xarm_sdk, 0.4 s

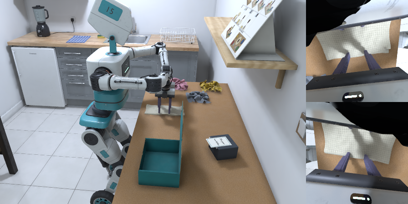R 395 11 827, -1 0 -100, 100 3 -1, 57. L 390 118 827, 0 0 -100, -100 -3 0, 58. Base. Camera 515 -1454 1673, -12 88 -47, 99 14 0
right.set_servo_cartesian([395.4, 10.6, 826.8, -179.5, 0.2, 91.9])
right.set_gripper_position(378)
left.set_servo_cartesian([390.3, 118.4, 826.6, -179.9, 0.3, -88.2])
left.set_gripper_position(383)
base.move(0.0, 0.0, 0.0)

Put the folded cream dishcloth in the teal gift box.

right.set_servo_cartesian([395.3, 10.7, 814.9, -179.7, 0.2, 91.9])
left.set_servo_cartesian([390.4, 118.5, 814.4, -179.8, 0.2, -88.2])
